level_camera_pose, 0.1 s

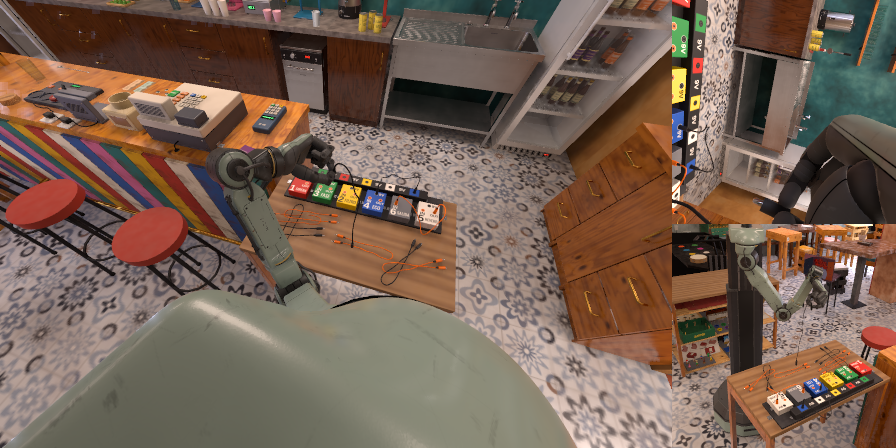R 0 416 438, 89 46 -2, 2 1 100, 0, tips 22 42 129, 25 66 132, 8 54 76, -13 51 68. Base. Head 38 57. Camera 817, 0 84 55, 100 0 0
R500604359589546498502501600000t500500500i500500500m500500500r500500500 B500500500 E500500

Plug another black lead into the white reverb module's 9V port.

R500603360589545497503501600000t501506497i501494496r500500499 E499500
